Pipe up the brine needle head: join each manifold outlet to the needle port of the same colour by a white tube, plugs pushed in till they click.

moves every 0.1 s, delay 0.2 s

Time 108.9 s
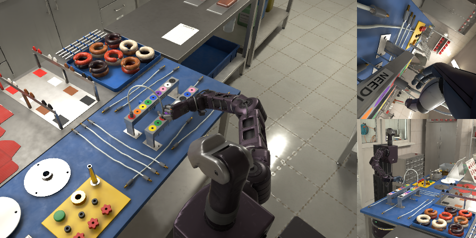C546 R484732484414524545454500411029t513519605i520560605m505560606r492534555l482533549e561687435

R524483492498503498500
R533476494497506495500
R541470497495510493500
R550464502492514490500
R553461505489517489500
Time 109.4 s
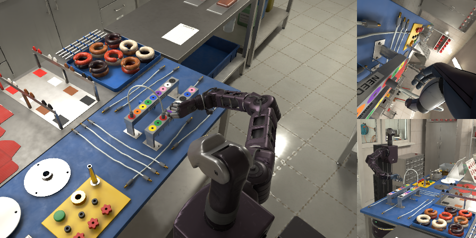C546 R493726481416528547451500413029t513519605i520560605m505560606r492534555l482533550e574681433

R550463506489517489500
R542468506490515491500
R529478504493511493500
R518486503495507496500
R508494501497504498500
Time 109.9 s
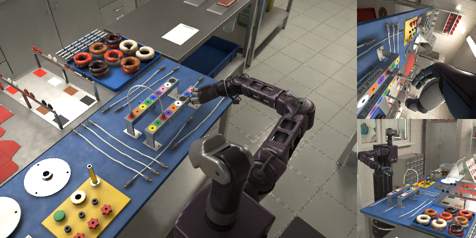C546 R517710484436548560430498428029t513519605i520560605m505560606r492534555l482533550e596674421

R503497500
hold
hold
hold
hold
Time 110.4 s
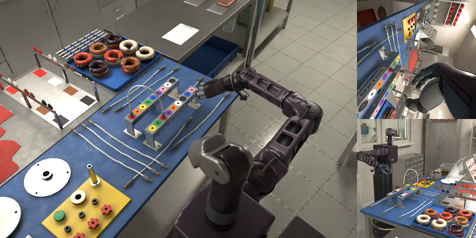C546 R522707485442553562425497434029t513519605i520560605m505560606r492534555l482533550e599675419

hold
R498500499
hold
hold
R499500499
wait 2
B502497504
B507489514
B516477528
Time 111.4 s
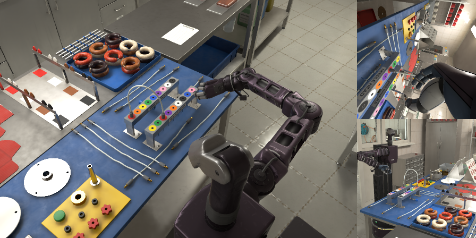C546 R522707485442553562425497433029t513519605i520560605m505560606r492534555l482533550e598675419

B524465543
B531457554
B535451562
B536450563
B534453560
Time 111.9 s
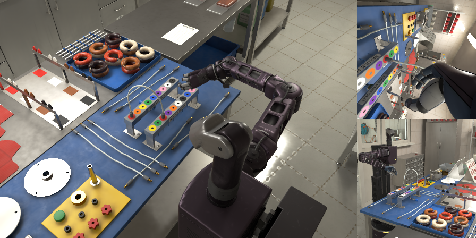C546 R503707501434553554435497424029t513519605i520560605m505560606r492534555l482533550e589674441

B531457555
B525465544
B516477529
B508489515
hold
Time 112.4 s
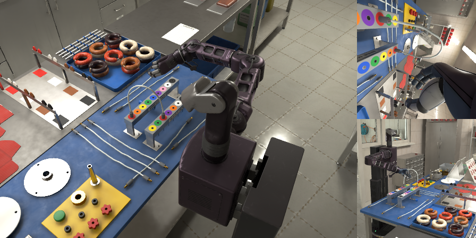C546 R472707520426553540451497413029t513519605i520560605m505560606r492534555l482533550e567675479

hold
hold
hold
hold
hold
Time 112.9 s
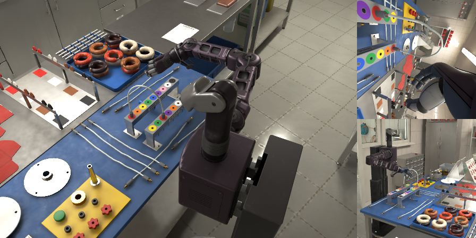C546 R470706519425553539452497412029t513519605i520560605m505560606r492534555l482533550e563675483

hold
hold
R500499499
hold
hold
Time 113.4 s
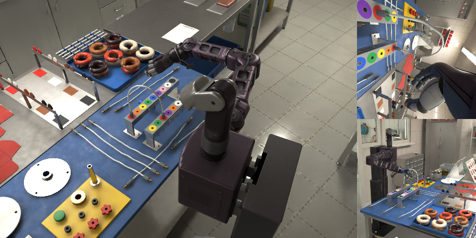C546 R469707519425553539452497412029t513519605i520560605m505560606r492534555l482533550e563675483

R498501499499502499500
R497502500498504497500
R495505503495508494500
R493508506493512491500
R489513509489517489500
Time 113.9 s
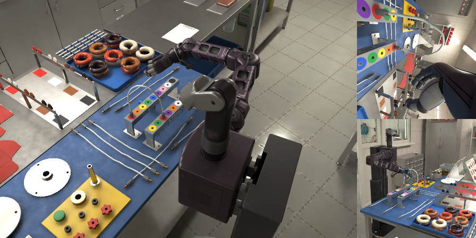C546 R469708520428556541449496414029t513519605i520560605m505560606r492534555l482533550e563674483

R486516511486520487500
R485519513483523486500
R485519515481524487500
R486519515480524489500
R486519515480523490500
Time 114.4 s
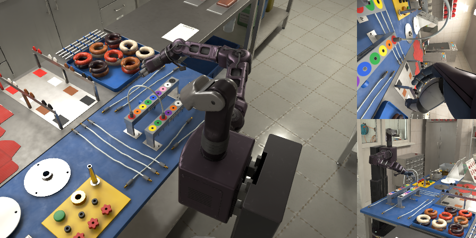C546 R464716526454577544424492435029t513519605i520560605m505560606r492534555l482533550e555673485

R485519514480523492500
R484520512479524494500
R482522508480525495500
R479524504481526495500
R475525499483527496500
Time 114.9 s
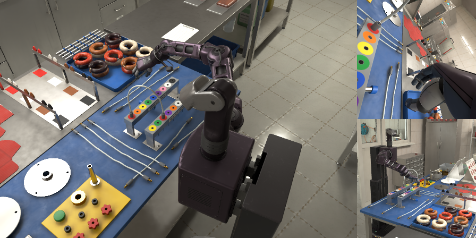C546 R458726533481595526405488472029t513519605i520560605m505560606r492534555l482533550e539671488

R473526494484527497500
R472528491484528498500
R471529490484528500500
R472529489484529501500
R473528489484528502500
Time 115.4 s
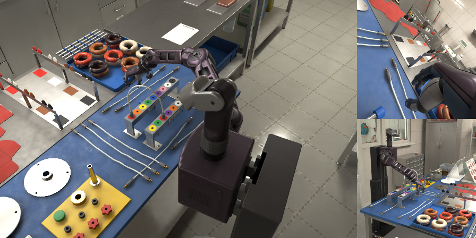C546 R446739531493600503402493520029t513519605i520560605m505560606r492534555l482533550e521673487

R476525490486526503500
R480521492489521503500
R486514494492516503500
R491509495495511503500
R495504497
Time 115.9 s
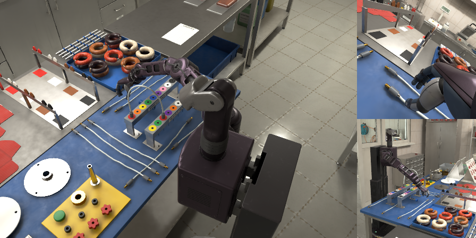C546 R434752526487598484419499558029t513519605i520560605m505560606r492534555l482533550e506680482

hold
R500499498500500500500
hold
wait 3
R502498499
hold
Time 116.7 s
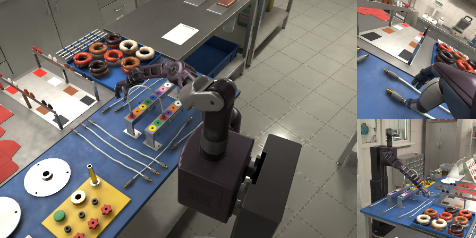C546 R432754525484597481423499564029t513519605i520560605m505560606r492534555l482533550e503682481

hold
R501499498
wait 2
R499503495500501500500
R496509492
R493516487500502499500
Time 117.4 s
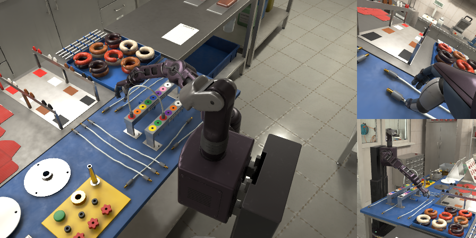C546 R432754525484597481423499564029t513519605i520560605m505560606r492534555l482533550e504682481

R491520486501502499500
R493521488
R497519493500501500500
R500515496
R501510498
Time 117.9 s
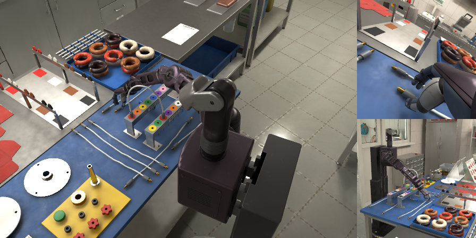C546 R429762521484597482425500566029t513519605i520560605m505560606r492534555l482533550e500685478

hold
hold
hold
Rt500505500i500495500m500496501
hold
Rt500505500i500494500m500496501
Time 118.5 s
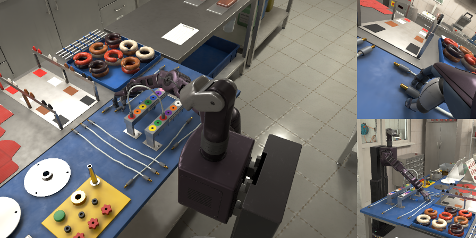C546 R429765521484597482425500566028t513519605i520560605m505559605r492534555l482533550e499690477

Rt500505500i500494500m500495500
Rt500504500i500494500m500495500
Rt500505500i500494500m500495500
Rt500500499i500499500m500495501
Rm500495500
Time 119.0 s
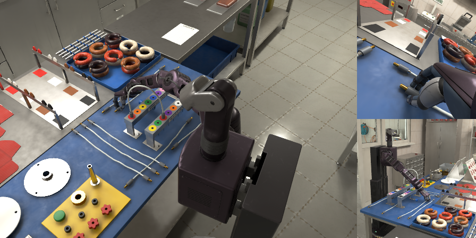C546 R429765521483597482425499566015t513526605i520552606m506554605r492534555l482533550e499690477

Rt500507498i499495498m500499499
Rt501518495i498490497m499496497r500500498l501500499
Rt503526491i498487495m499492496l501500498
Rt503527489i498485494m499490495r500500497
Rl500500498
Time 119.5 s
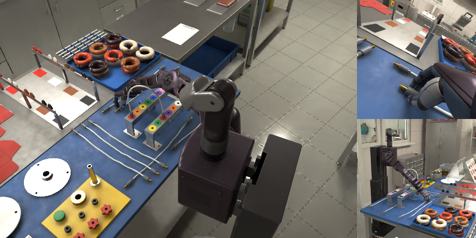C546 R429765521484597482425500566012t512526604i520550606m506551604r492534555l482533550e499690477

Rt503525489r500500498l500500498
Rr500500498
Rt504525489r500500498l500500498
hold
Rr500500498l500501498
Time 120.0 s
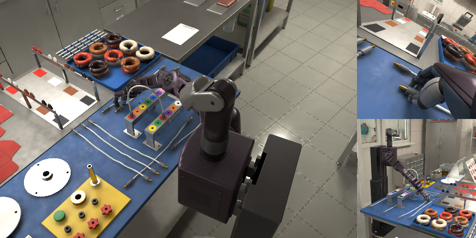C546 R429765521484597482425500566010t512528604i522549606m505551604r492534551l482533546e499690477

R501500498
R501498498
R501493498i495485494r500501498l500501499
R500486498t504522492i495487495m499491497
R500476498t504518494i496488496m499493498l500501499
R501470496500497501500r499501499
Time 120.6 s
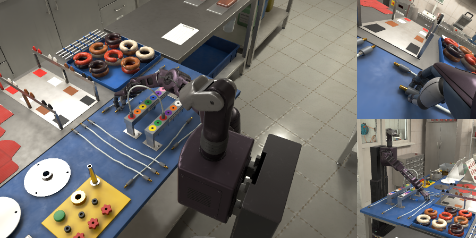C546 R429764520484597482425500566010t512528604i521549606m505551604r492534548l482535544e499689477

R502463493498493502500m500493497
R503456488497488503500i498488495
R504449483495483505500
R505445478493477506500t504522492i498487495m500492497r500501500
R505444476491474506500t504524490i498486494m499491496
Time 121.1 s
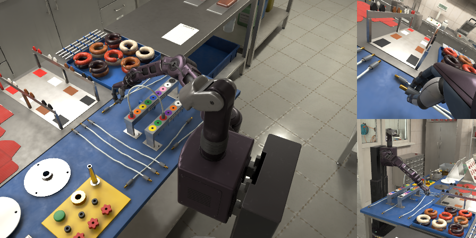C546 R429748518483596478419499558011t513527605i520549606m505551605r491535547l482535543e504676481

R504446475490472506500t504527489i497485494
R504453477491474505500m499490495
R503461480492478504500
R503470484493483502500t504526489
R502480488495488501500
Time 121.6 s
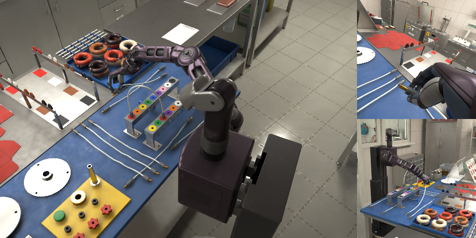C546 R432724507488590459402497521010t513527605i520549606m505551605r491536547l482536543e513670485

R501488493497493501500
Rt504519493i498488495m500493497
R501498498
Rt503519493
hold
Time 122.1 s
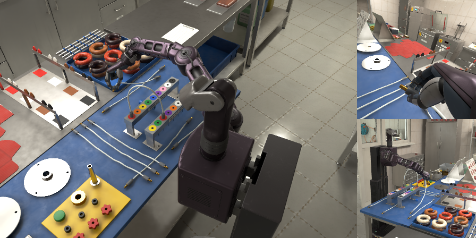C546 R432717503493587452400495507010t513527605i521549606m506551605r491536547l482536543e510669484

hold
hold
B498496503
B495490508
B492481514
B489474519
